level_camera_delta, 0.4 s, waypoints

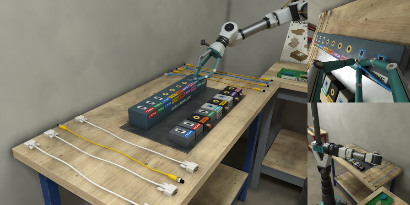R 214 441 1284, -59 67 -46, 52 75 41, 11, tips 0 -16 200, 8 4 200, -9 6 201. Base. Camera 532, 0 41 91, 100 0 0

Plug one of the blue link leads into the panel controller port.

R500490500501500498504t500500500i479501493m523495491 B500500500
